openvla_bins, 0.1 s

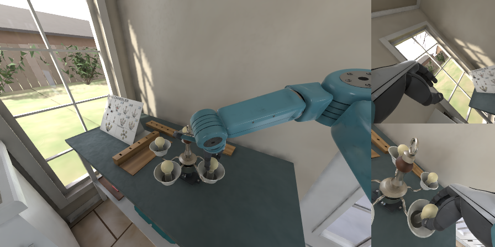R 94 140 447, -2 88 47, 59 -37 72, 36, tips 16 19 124, 21 70 125, 5 71 126. L -582 -224 67, -18 46 87, 26 87 -41, 30, tips 16 -24 124, 21 -69 125, 4 -69 125. Base. Head -18 28. Camera 534, 0 -88 -48

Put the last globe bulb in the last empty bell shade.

129 128 128 128 165 148 57 128 128 128 128 128 128 128 128 128 128 128 128 128 128 128 79 128 128 128 128 128 128 128 128 128 128 128 128 128 128
